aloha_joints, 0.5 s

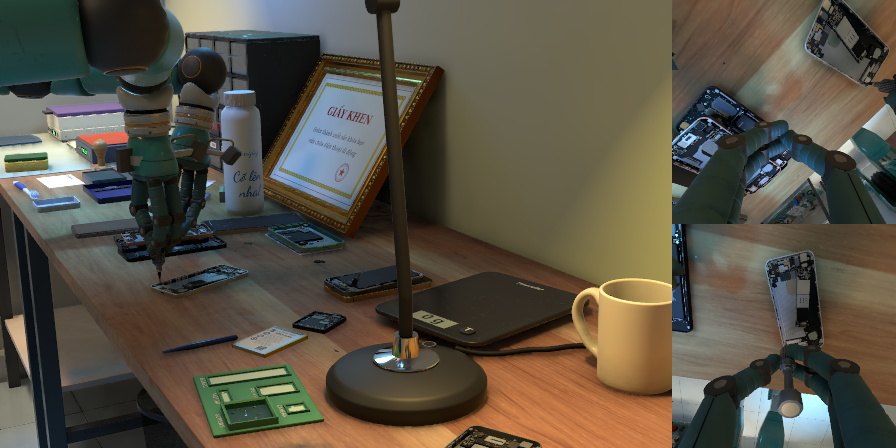R joints 114 49 -87 102 93 -78 154, 486 -62 65, 0 0 -100, 22 -97 0, 4, tips 0 -11 145, 12 10 146, -12 11 146. L joints 100 38 -64 66 -84 96 -89, 552 70 52, -28 -13 -95, -70 -65 29, 0, tips 0 5 145, 12 -3 147, -12 -5 146. Torso joints 383. Base. Camera 172 -1256 391, 43 87 -25, 90 -45 -2
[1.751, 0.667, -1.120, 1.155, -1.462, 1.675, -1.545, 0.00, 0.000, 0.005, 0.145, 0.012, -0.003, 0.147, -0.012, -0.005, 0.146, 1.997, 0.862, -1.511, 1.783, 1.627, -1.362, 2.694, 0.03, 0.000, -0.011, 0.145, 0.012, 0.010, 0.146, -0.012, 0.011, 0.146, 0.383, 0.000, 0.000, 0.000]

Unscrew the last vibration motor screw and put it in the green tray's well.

[1.751, 0.666, -1.120, 1.153, -1.462, 1.675, -1.546, 0.00, 0.000, 0.003, 0.144, 0.012, -0.001, 0.146, -0.012, -0.004, 0.145, 1.993, 0.860, -1.513, 1.779, 1.622, -1.359, 2.690, 0.00, 0.000, 0.010, 0.134, 0.012, -0.006, 0.138, -0.012, -0.008, 0.137, 0.383, 0.000, 0.000, 0.000]
